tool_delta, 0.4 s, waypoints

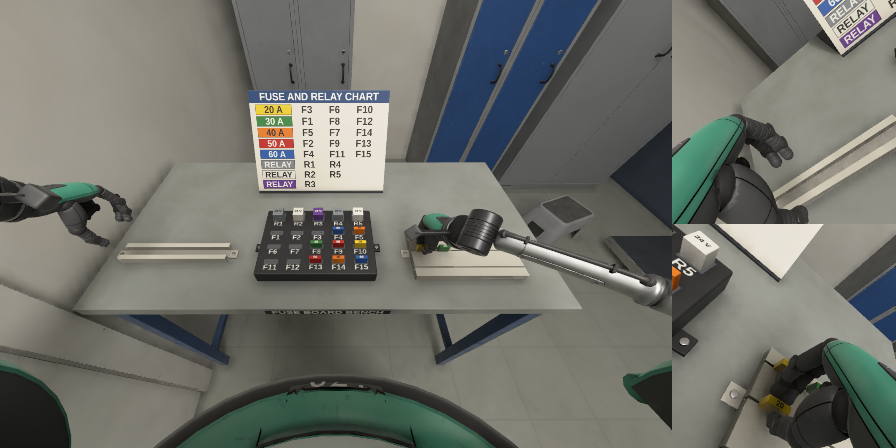R 229 511 349, 1 100 1, 1 -1 100, 13, tips 15 33 124, 24 61 125, 6 61 125, -10 40 66, -22 39 60. L -447 370 295, 0 100 0, -1 0 -100, 47, tips 15 -15 124, 24 -78 126, 7 -78 125, -10 -40 66, -22 -39 60. Base. Head 0 49. Camera 554, 0 77 64, 100 0 0

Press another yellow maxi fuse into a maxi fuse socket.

R500500502500500500487t500504500i500495500m500495500r500500500l500500500 L500500500500500500501t500500500i500500500m500500500r500500499l500500500 B500500500
